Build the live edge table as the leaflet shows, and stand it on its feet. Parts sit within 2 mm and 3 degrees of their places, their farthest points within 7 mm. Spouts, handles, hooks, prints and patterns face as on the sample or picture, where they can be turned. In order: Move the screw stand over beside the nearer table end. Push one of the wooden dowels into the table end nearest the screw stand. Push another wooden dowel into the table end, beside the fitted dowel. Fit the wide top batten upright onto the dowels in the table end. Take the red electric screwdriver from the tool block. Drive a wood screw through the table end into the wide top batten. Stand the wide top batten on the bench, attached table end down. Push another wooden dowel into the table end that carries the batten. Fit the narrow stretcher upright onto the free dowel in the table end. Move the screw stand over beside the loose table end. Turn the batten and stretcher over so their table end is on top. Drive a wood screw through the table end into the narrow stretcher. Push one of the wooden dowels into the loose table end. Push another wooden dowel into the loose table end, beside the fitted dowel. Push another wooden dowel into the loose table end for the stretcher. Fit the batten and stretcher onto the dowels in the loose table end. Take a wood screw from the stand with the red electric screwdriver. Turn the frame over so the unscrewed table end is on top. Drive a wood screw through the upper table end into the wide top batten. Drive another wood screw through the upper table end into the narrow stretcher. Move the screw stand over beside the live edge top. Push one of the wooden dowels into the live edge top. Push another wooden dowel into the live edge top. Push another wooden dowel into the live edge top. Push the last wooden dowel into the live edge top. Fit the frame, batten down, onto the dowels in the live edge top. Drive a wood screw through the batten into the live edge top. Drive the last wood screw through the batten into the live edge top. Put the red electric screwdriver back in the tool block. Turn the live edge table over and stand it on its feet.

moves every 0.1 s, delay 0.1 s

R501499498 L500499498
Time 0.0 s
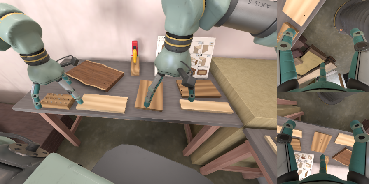C545 R520565315500600500407500536142t500418647i571541647m429541647e585520291 L424579323500600500593500464142t500582647i571459647m429459647e367531285 E521545

B500500505
B500500519
B500500538
B500500553
B500500562
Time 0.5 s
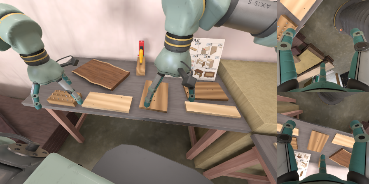C545 R520565315500600500407500536142t500418647i571541647m429541647e584520291 L424579323500600500593500464142t500582647i571459647m429459647e366531285 E521545

B500500564
B500500559
B500500548
L502498498 B500500533
R502499499 B500500515
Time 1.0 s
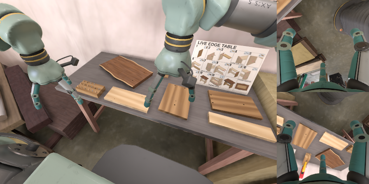C545 R521565315500600500407500536142t500418647i571541647m429541647e586520290 L425579323500600500593500464142t500582647i571459647m429459647e368531286 E521545

hold
hold
hold
hold
hold
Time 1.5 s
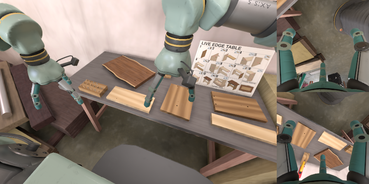C545 R520565315500600500407500536142t500418647i571541647m429541647e585520291 L424579323500600500593500464142t500582647i571459647m429459647e367531285 E521545

hold
L500500500500500499500
L500502503499499498500
L499505508499498496500
L498508512499496494500
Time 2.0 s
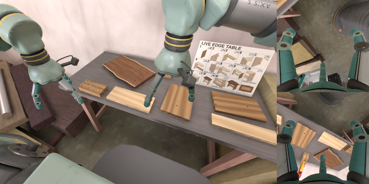C545 R520565315500600500407500536142t500418647i571541647m429541647e585520291 L424581326504600499594496465142t500582647i571459647m429459647e366533285 E521545

L497512516498496492500
L497516519498496490500
L498520522497496490500e499525507
L499523525497496490500e500529510
L501526527497496490500e504531516
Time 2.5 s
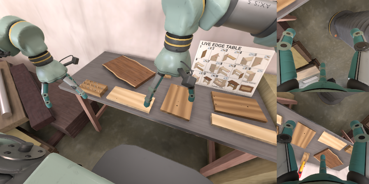C545 R520565315500600500407500536142t500418647i571541647m429541647e585520291 L424590336520598494594480472142t500582647i571459647m429459647e366543288 E521545

L503529528497497491500e506532517
Re499500500 L505530529497497492500e508530520
L507531529498499494500e511528522
L509531529499499495500e513525524
R501499498 L510531528499500496500e515522525
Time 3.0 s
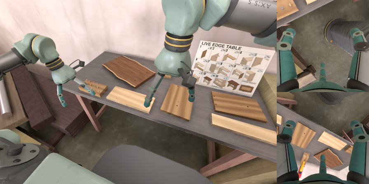C545 R520565315500600500407500536142t500418647i571541647m429541647e585520290 L427605350531595491592468476142t500582647i571459647m429459647e369556296 E521545

L509527525499501498500e515517523
L509523522e515512522
L508519519500501500500e515509521
L506515515500501501500e513508517
L505511512500501501500e511505514
